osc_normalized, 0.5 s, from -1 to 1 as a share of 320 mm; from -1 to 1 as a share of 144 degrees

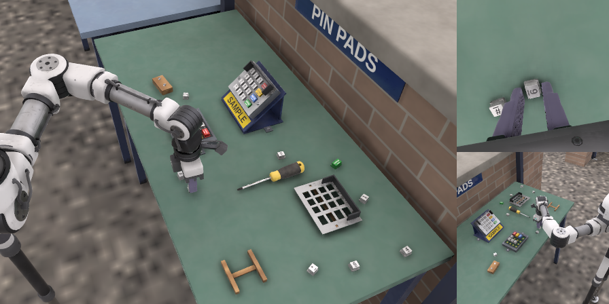R 646 130 27, 1 -1 -100, 8 -100 1, 24. Base. Camera 572 -576 913, 16 66 -73, 97 -23 1

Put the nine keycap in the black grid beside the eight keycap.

[0.001, 0.001, -0.011, 0.000, 0.000, 0.000, 0.82, 0.000, 0.000, 0.000]
